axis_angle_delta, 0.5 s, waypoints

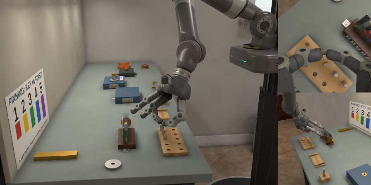R 587 337 92, 45 29 -84, 62 -78 6, 4, tips 0 -15 158, 30 117 163, 0 12 160, -30 114 165. Base. Camera 791 1256 504, -13 -95 -30, -99 14 -3

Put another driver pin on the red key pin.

position: 9.8 -4.9 3.2; rotation: -0.47 0.86 0.19 0.2; gripper: 0.0; thumb: 0.0 0.3 -0.1; index: 0.0 -0.6 0.4; middle: 0.0 -0.4 -0.2; ring: 0.0 -0.1 0.1
base: 0.0 0.0 0.0
